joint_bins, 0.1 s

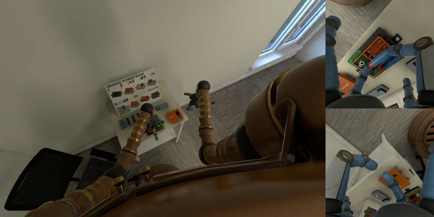R joints 69 4 -44 93 3 -95 -120, 507 -467 109, 0 0 -100, -9 100 0, 22, tips 0 -20 162, 143 0 160, 0 21 162, -146 0 158. L joints -36 12 -2 74 0 -86 -47, 514 -88 54, 0 0 -100, -8 100 0, 60, tips 0 37 170, 116 0 177, 0 -43 176, -117 0 177. Torso joints 659. Base. Camera 97 -27 1086, 45 -18 -87, -37 -93 0

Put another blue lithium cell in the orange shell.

128 128 128 128 128 128 128 28 128 128 128 128 128 128 128 128 128 128 128 128 128 128 128 126 128 129 131 60 128 128 128 128 128 128 128 128 128 128 128 128 128 128 128 128
